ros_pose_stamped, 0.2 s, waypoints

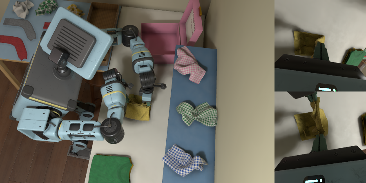R 418 17 919, 38 -18 -91, 0 -98 20, 2. L 543 13 918, 10 -22 -97, -2 -98 22, 2. Base. Camera 578 -639 2399, -7 43 -90, 99 13 -1
right_pose: {position: {x: 0.4180, y: 0.0172, z: 0.9190}, orientation: {x: 0.977, y: 0.017, z: 0.192, w: 0.097}}
right_gripper: {position: 0.0021}
left_pose: {position: {x: 0.5427, y: 0.0134, z: 0.9181}, orientation: {x: 0.993, y: -0.003, z: 0.051, w: 0.110}}
left_gripper: {position: 0.0023}
base: {forward: 0.0000, left: 0.0000, turn_left: 0.000}

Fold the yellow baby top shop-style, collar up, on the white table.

right_pose: {position: {x: 0.4174, y: 0.0343, z: 0.9110}, orientation: {x: 0.978, y: 0.016, z: 0.193, w: 0.084}}
right_gripper: {position: 0.0012}
left_pose: {position: {x: 0.5430, y: 0.0296, z: 0.9101}, orientation: {x: 0.992, y: -0.003, z: 0.051, w: 0.118}}
left_gripper: {position: 0.0000}
base: {forward: -0.0001, left: 0.0000, turn_left: 0.000}
